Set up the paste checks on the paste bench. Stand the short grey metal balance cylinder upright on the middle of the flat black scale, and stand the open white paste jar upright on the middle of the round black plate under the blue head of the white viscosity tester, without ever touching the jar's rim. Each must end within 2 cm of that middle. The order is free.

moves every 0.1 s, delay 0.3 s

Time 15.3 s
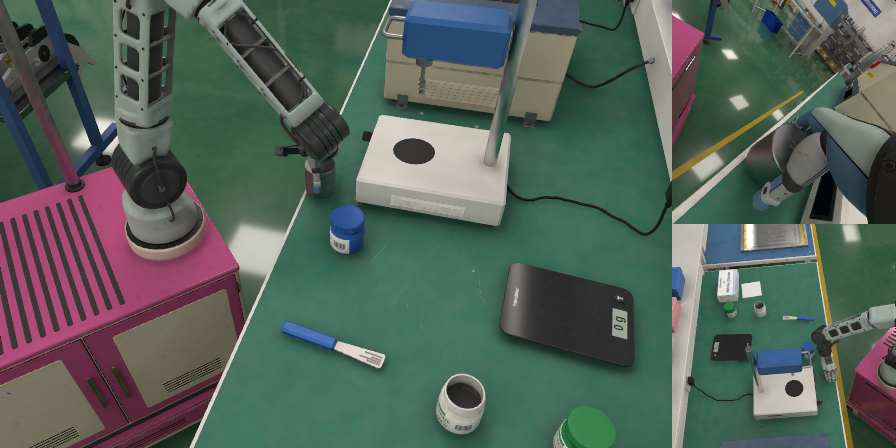C545 R491697486500600500500500600081t513489603i518589604m503589605r490590602l477588586e422590503

Rt500506500m500495500r500495500l500496502
Rt500504500m500495500r500495500l500496502
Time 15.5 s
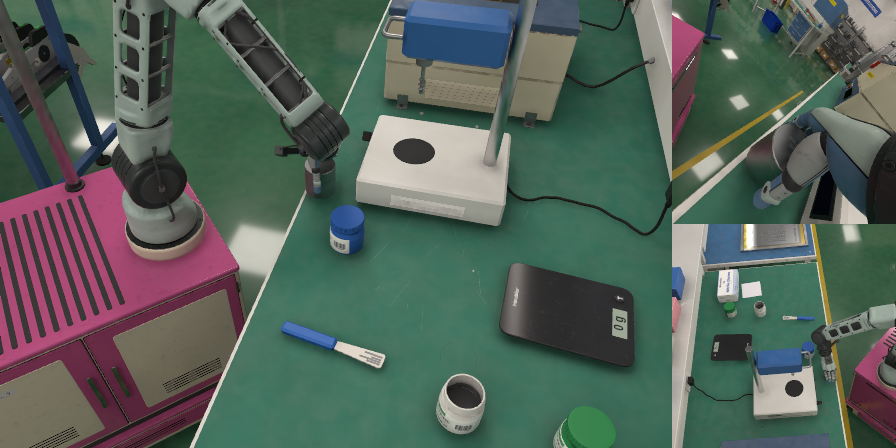C545 R491697486500600500500500600081t513493604i518590604m503588605r490588602l477586587e422590503

Rt500504500m500495500r500495500
Rt500506500m500495500r500495500l500497501
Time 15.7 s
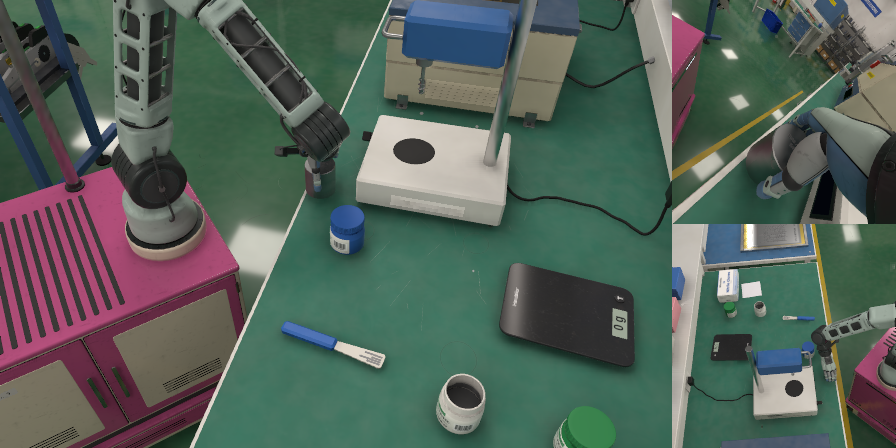C545 R491697486500600500500500600075t513499605i518588604m503585605r490585602l477585588e422590503

Rm500495500r500495500l500497501
Rt500506500m500499500r500495500l500497501
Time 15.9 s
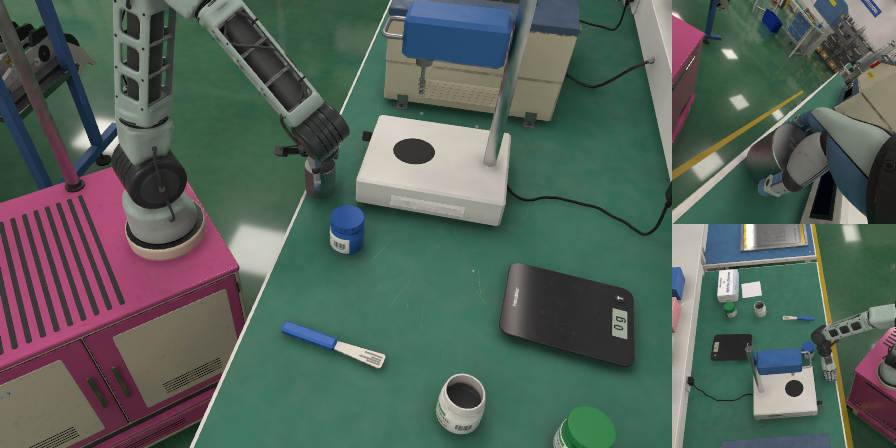C545 R491697486500600500500500600071t513502605i518588604m503581605r490582602l476582589e422590503

Rt500509500i500491502m500498500r500499500
Rt501527497i499482504m500493500
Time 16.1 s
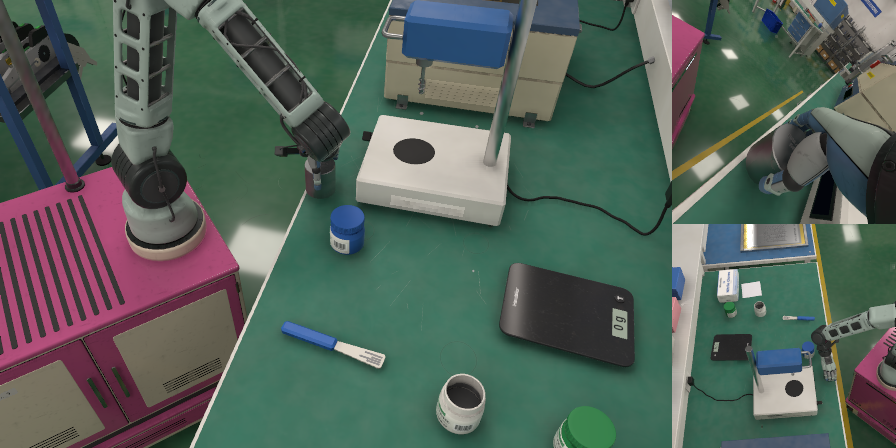C545 R491697486500600500500500600067t513504605i518589604m503579605r490579602l477580590e422590503

Rt503541489i499474503m500487499r500501500
Rt503545486i499477501m500485498
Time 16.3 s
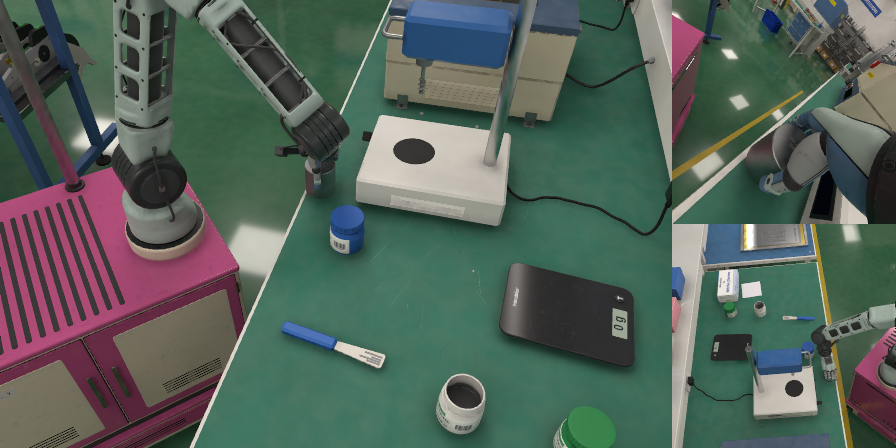C545 R491697486500600500500500600065t513505605i518587604m503579605r490576602l477578590e422590503

R499499500t503545485m501485498r500499500
R499498500t503545485l500499501
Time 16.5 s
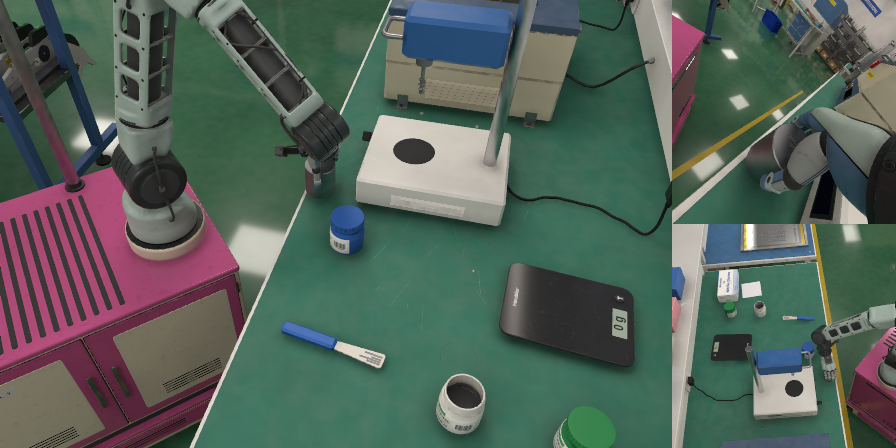C545 R491697486500600500500500600060t513507605i517580606m503578605r490577602l477578591e422590503

R499492501i500482500
R499485501m501484498
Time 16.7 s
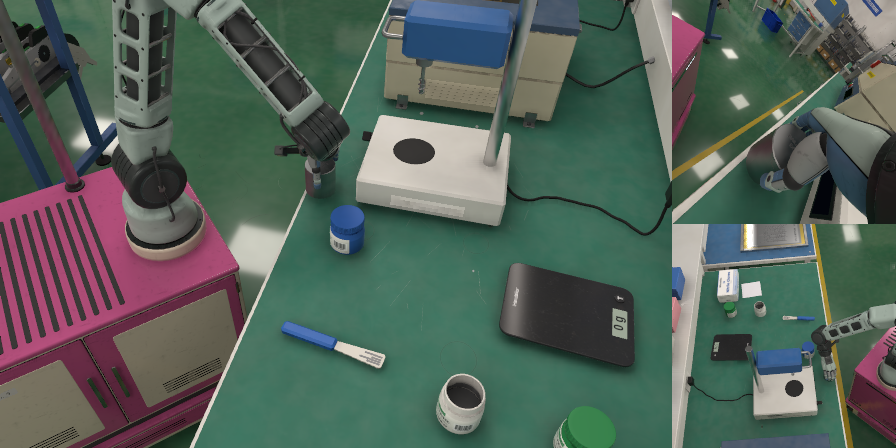C545 R491697486500600500500500600058t513507605i517578606m503578605r490577602l477578591e422590503

R499476500
R499470500i499480500r500494500
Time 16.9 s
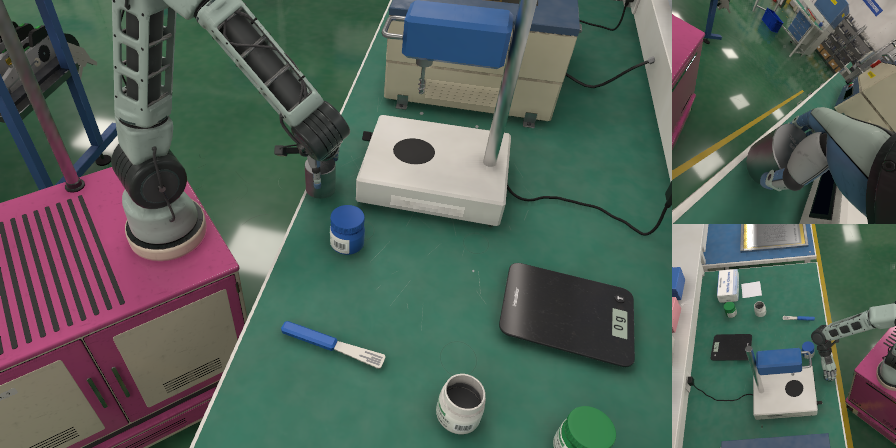C545 R491697486500600500500500600058t513508605i517578606m503579605r490576602l476578591e422590503

R499473500
R499481500
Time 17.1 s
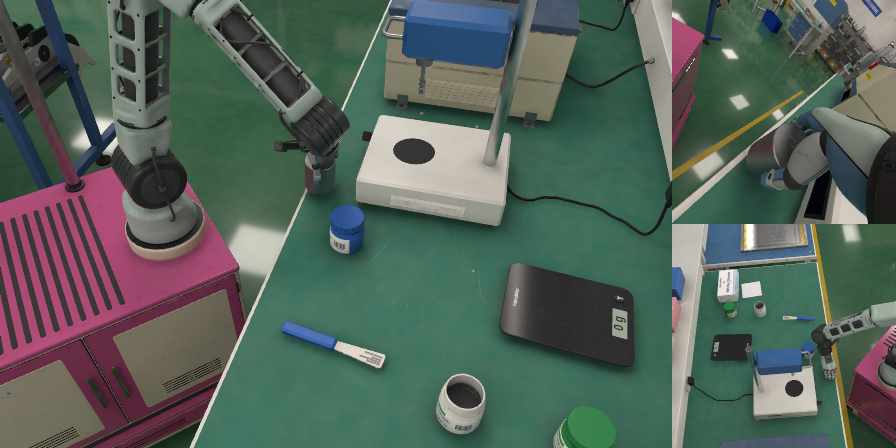C545 R491692486500600500500500600058t513509605i518579606m504579605r490576602l476577591e417589500

R499490501
hold
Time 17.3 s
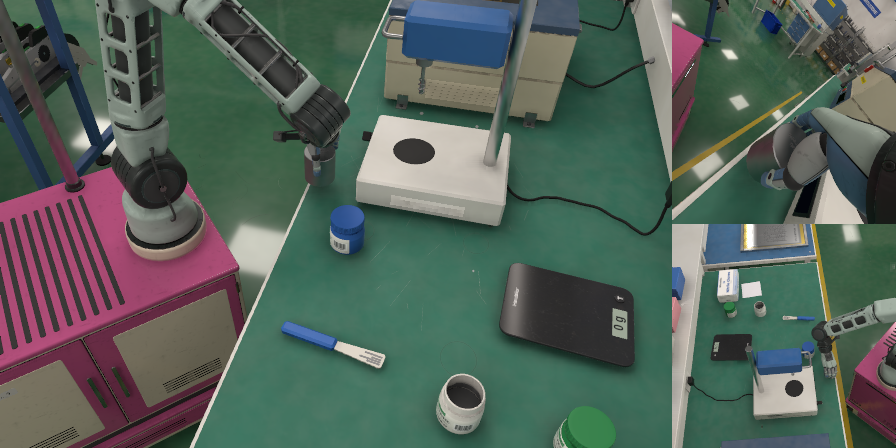C545 R491687486500600500500500600058t513509605i518579606m504579605r489575602l476577591e414588498

hold
hold
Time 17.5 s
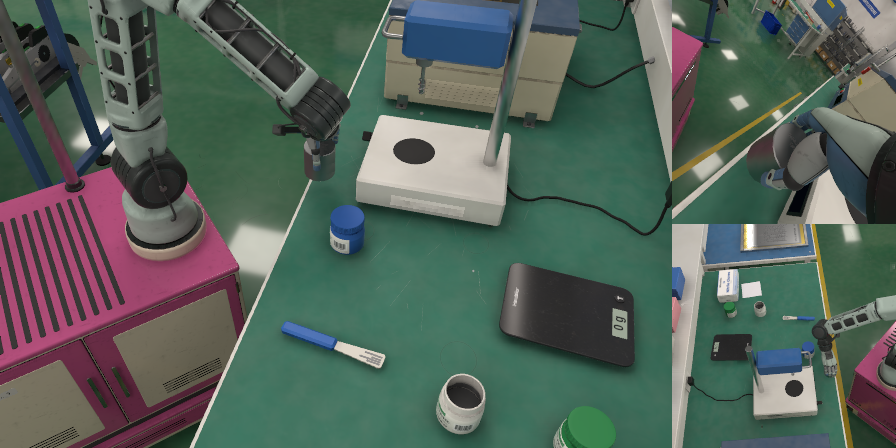C545 R491684486500600500500500600058t513509605i518579606m504579605r489575602l476577591e411588496

hold
hold
hold
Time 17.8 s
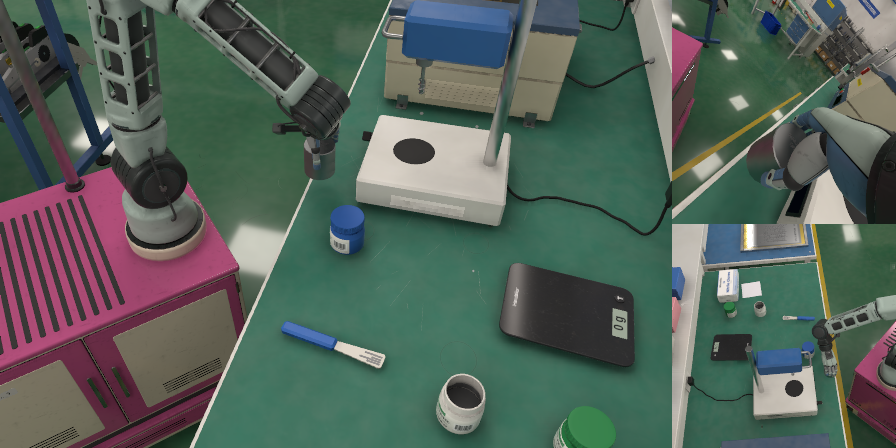C545 R491684486500600500500500600058t513509605i518579606m504579605r489575602l476577591e411588496

hold
R502492495500502500500
R505484489500506500500
R510476481500511499500
R515471473500514499500
R521470466500516500500
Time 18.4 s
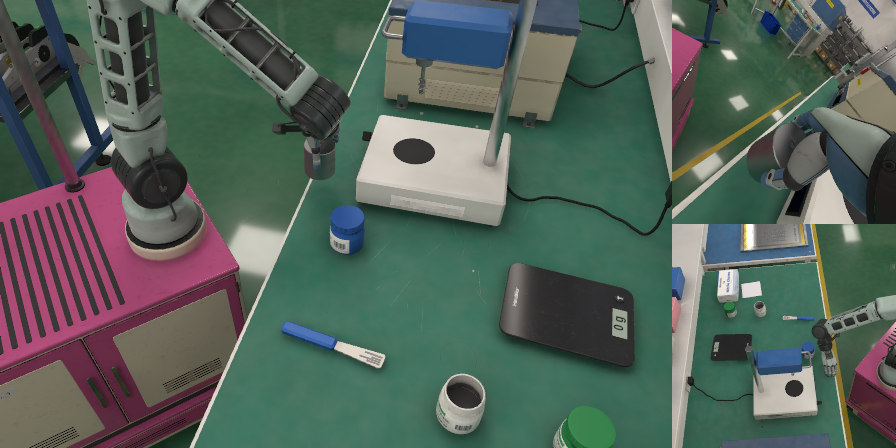C545 R492684486500600500501500600058t513509605i518579606m504579605r489575602l476577591e411588496

R525471463500517500500e528504516
R528476461500517500500e539507520
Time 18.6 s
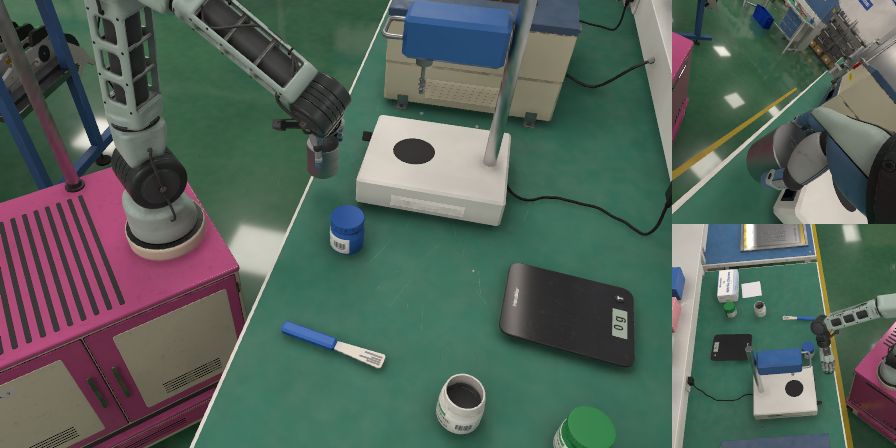C545 R494679482500600500509500600058t513509605i518579606m504579605r489575602l476577591e410588495

R531480461500516499500
R533485459500515499500
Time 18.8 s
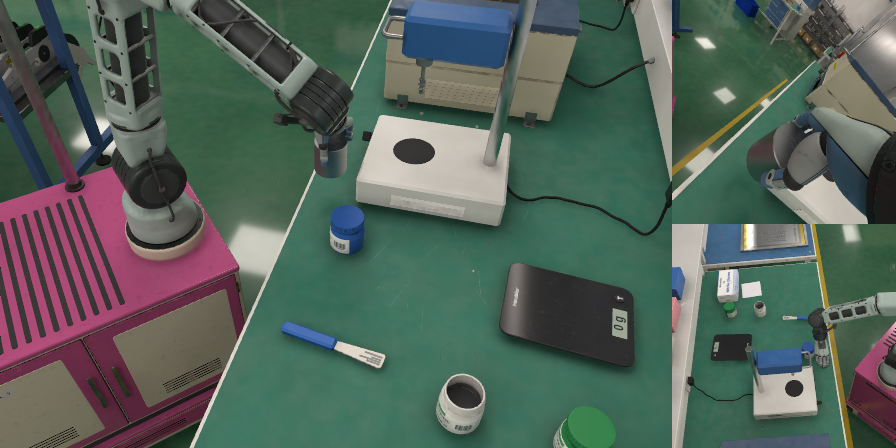C545 R498673474500600500521500598058t513509605i518579606m504579605r489575602l476577591e412588496

R534489461500514500500
R535493462500513500500e553520500
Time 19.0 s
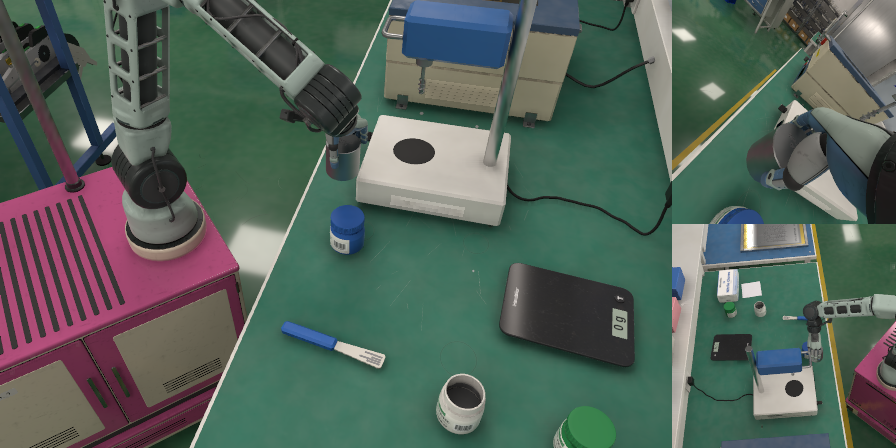C545 R504668466500600500533500594058t513509605i518579606m504579605r489575602l476577591e421589501

R537495461499512500500e553523495
R537497462499512499500t502543485i498481500r502496500e548524489
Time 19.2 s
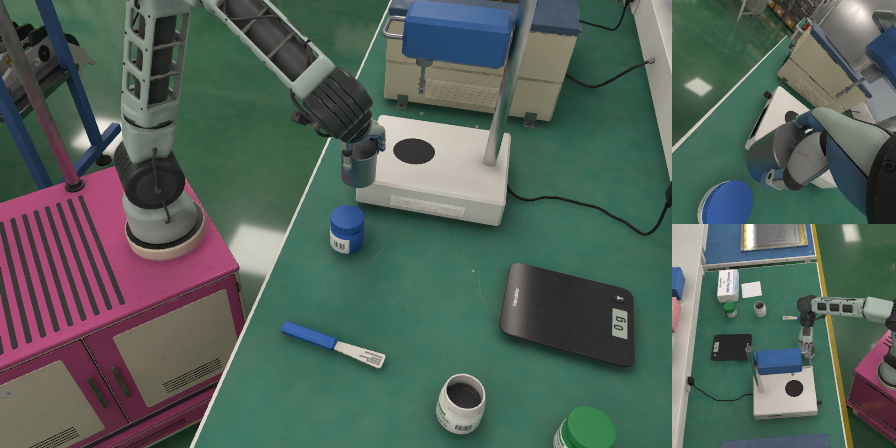C545 R512665457500600500544500590058t513509605i518579606m504579605r489575602l476577591e432592503

R536498463500511499500e543524483
R537499463500511499500e541525479
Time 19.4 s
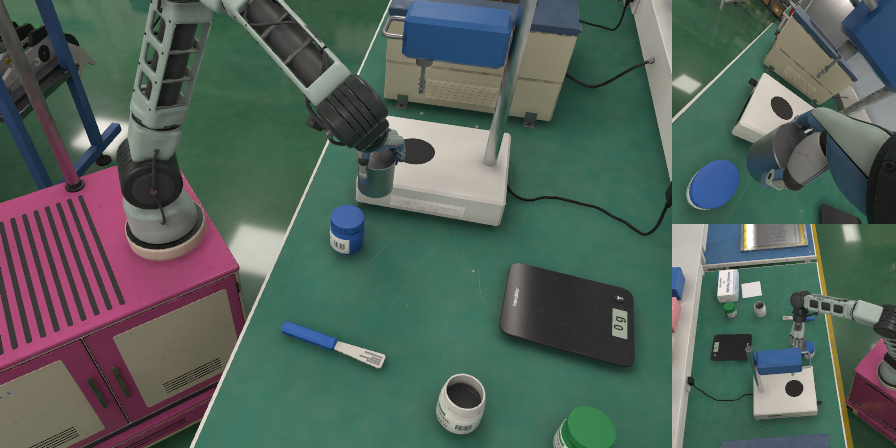C545 R520664449500600501553500585058t513509605i518579606m504579605r489575602l476577591e443596503

R537499464500511499500e537526477
R539498464500511499500r501494500
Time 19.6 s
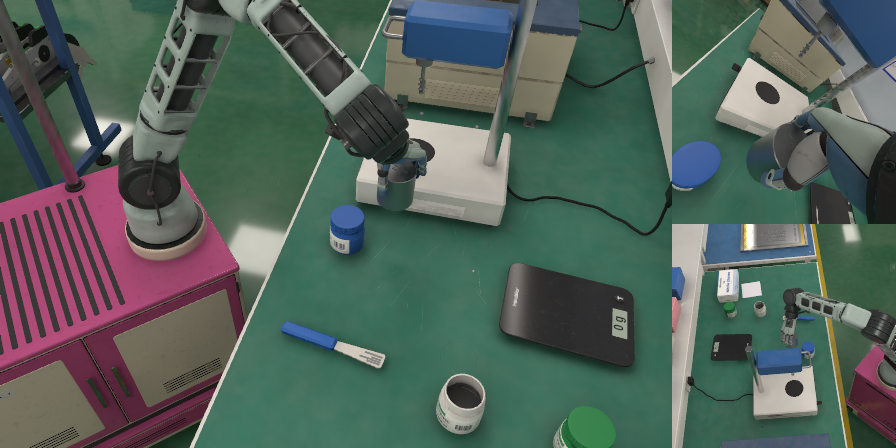C545 R528663440500600500560500580058t513509605i518579606m504579605r489575602l476577591e454602500

R539498465500511500500
R539499466500511500500
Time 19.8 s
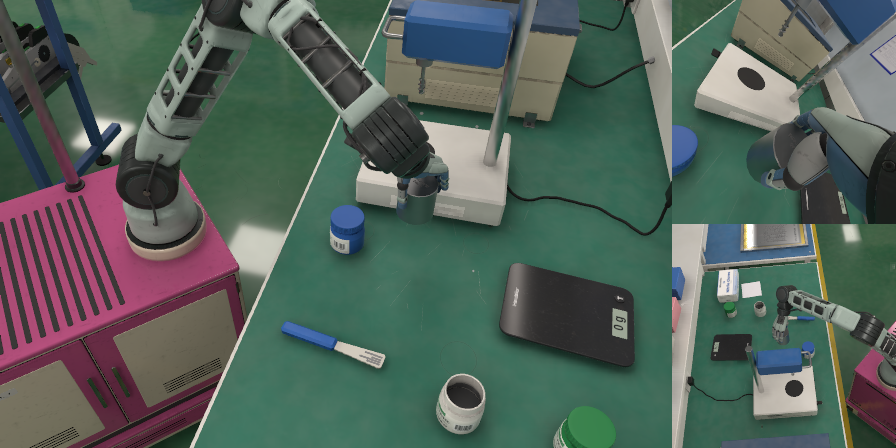C545 R536664432500600500566500575058t513509605i518579606m503579605r490575602l476577591e463607496

R541500467499512499500e528532469
R543502469499513499500
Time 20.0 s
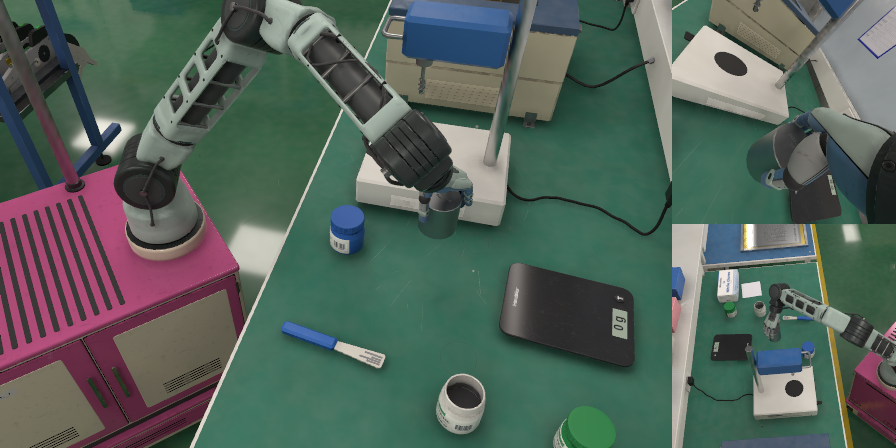C545 R545664424500600501572500569058t513509605i518579606m503579605r490575602l476577591e471613490

R544504473500513499500
R545506476500514499500
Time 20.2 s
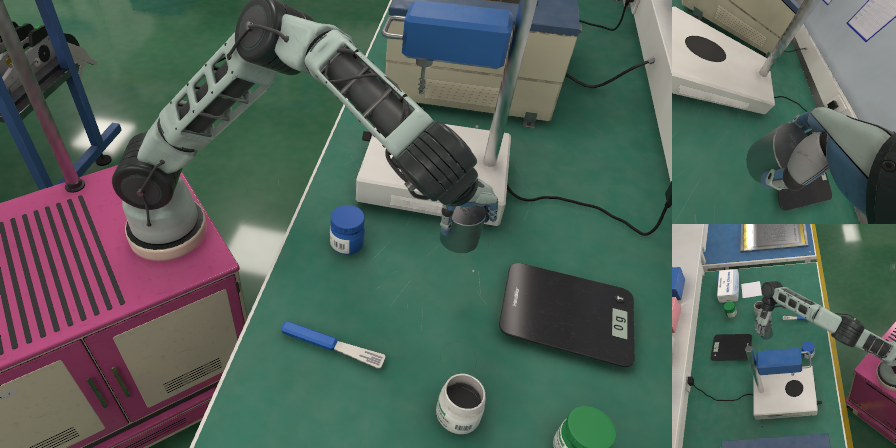C545 R554664416499600501578500563058t513509605i518579606m503579605r490575602l476577591e477619483

R546510482500515499500
R547515490499517499500
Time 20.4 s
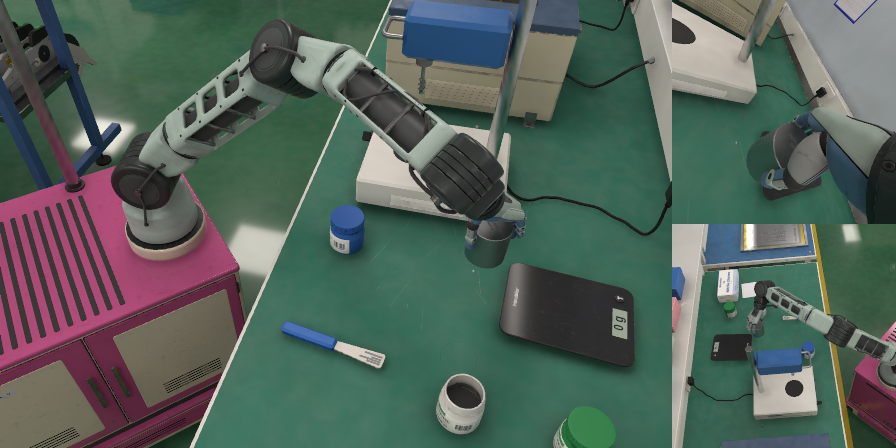C545 R563665409499600500584501555058t513509605i518579606m503579605r490575602l476577591e483627476

R546520497499518499500
R543525505499518499500e519531502
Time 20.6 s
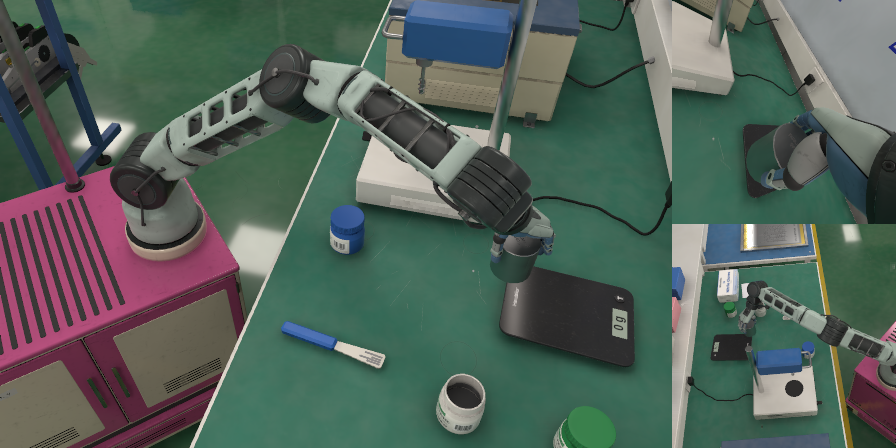C545 R573667403499600501589501546058t513509605i518579606m503579605r490575602l476577591e487635468

R537529508500517498500
R527529510500512499500
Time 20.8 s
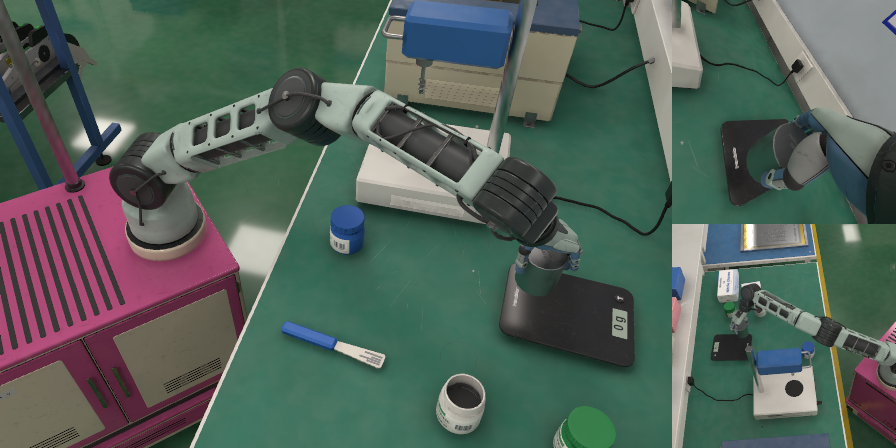C545 R586672400499600500595501532058t513509605i518579606m503579605r490575602l476577591e493646462

R515525506499508499500
R507518505
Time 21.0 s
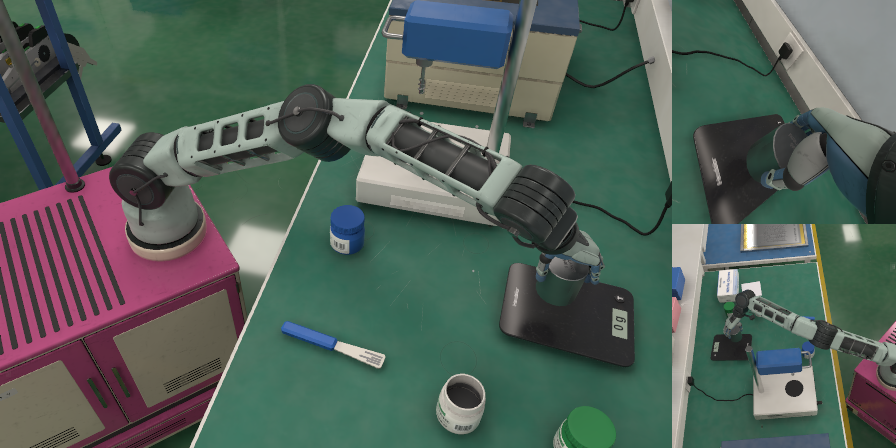C545 R593677400499600500598501522058t513509605i518579606m503579605r490575602l476577591e495649463

R500510502
R498506500
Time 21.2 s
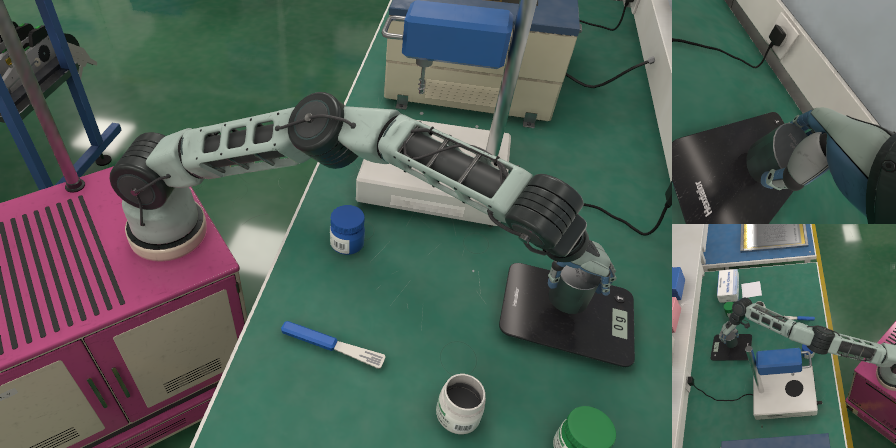C545 R599685402499600501599501512058t513509605i518579606m503579605r490575602l476577591e498654464

R499505501t500534492i499486501m500487500r501496500
R499504500t500512499i500496501m500495500r500499500
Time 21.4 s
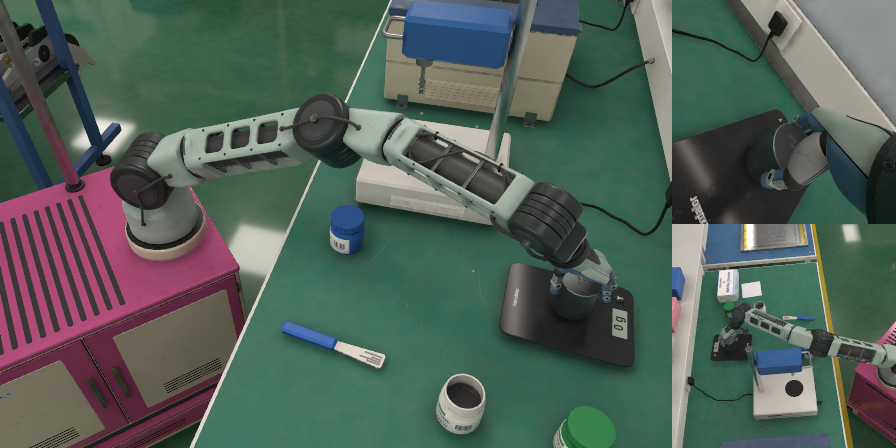C545 R602690403500600500600500509058t513509605i518579606m503579605r490575602l476577591e499655467

Rt501499500i500501500m500501500r500501500l500501500
Rt501498500i500502500m500502500r500502500l500502499
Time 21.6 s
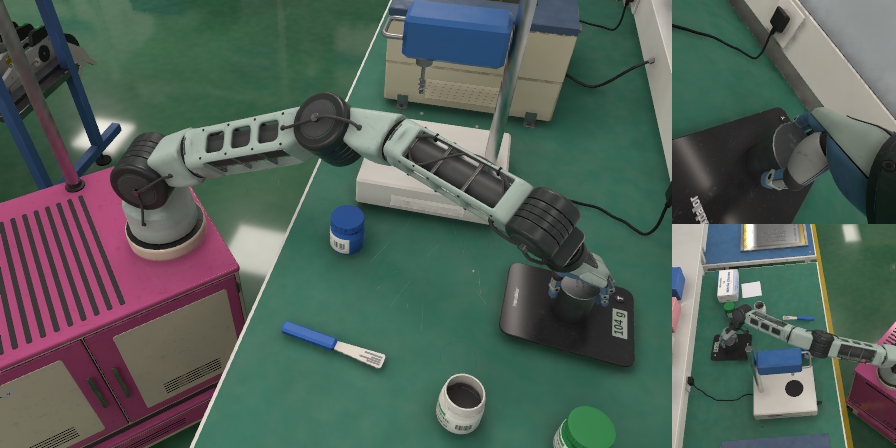C545 R602691403500600500600500509058t513509605i518579606m503579605r490575602l476577591e500655468

R498503500t501498500i500503500m500504500r500504500l500503499
Rt500497499i500503500m500504500r500505500l500505498
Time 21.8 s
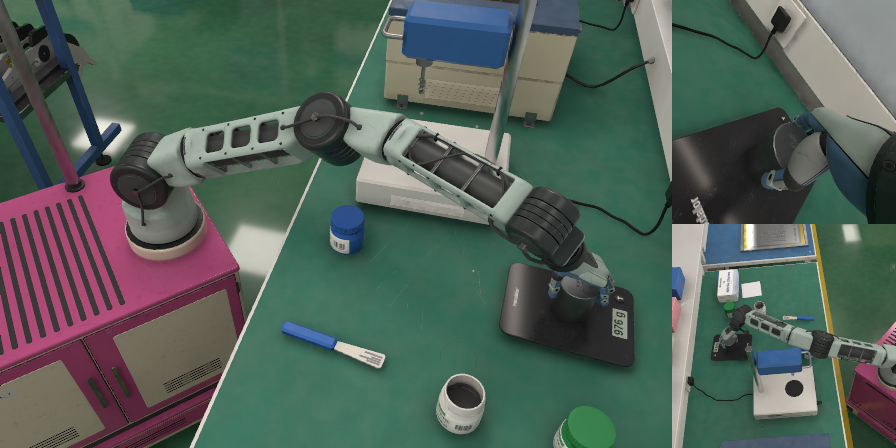C545 R602692403500600500600500509059t512508605i518579606m503580605r490575602l476577591e500655468

Rt500484498i500506499m500508500r500511500l500507497
Rt500481497i499505499r500508500l500509495
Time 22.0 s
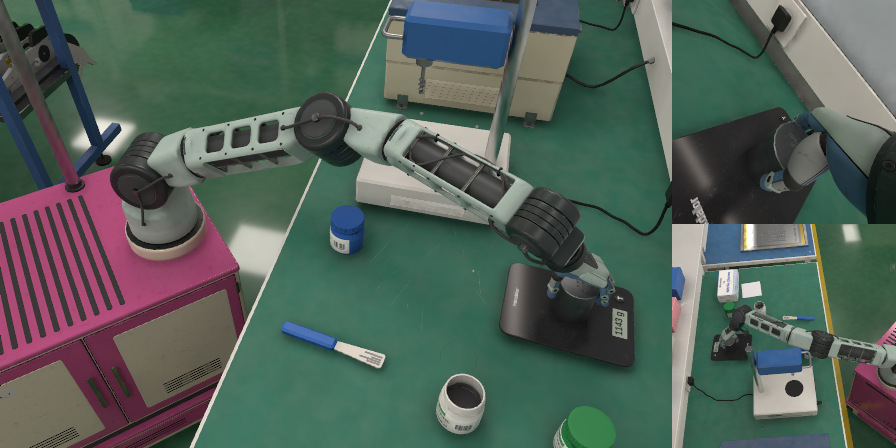C545 R602692403500600500600500509063t513506605i518581605m503581605r489576602l476577591e500655468

Rt500486499i499504499r500507500l500507496
Rt500495499r500504500
